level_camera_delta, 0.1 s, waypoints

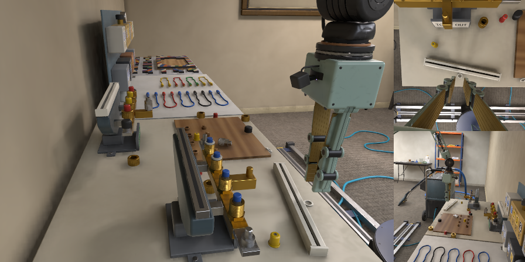R 252 308 494, 0 100 0, -3 0 100, 28. Base. Camera 379, 0 39 92, 100 -1 0

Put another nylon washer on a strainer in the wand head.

R501535500 B500499500
